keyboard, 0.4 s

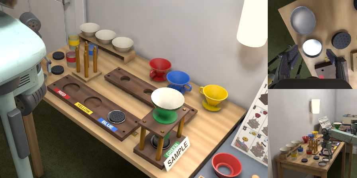R -381 862 1167, 0 100 0, 87 0 49, 87. Base. Camera 906, 4 62 78, 100 -6 0

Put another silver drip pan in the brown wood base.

> f14
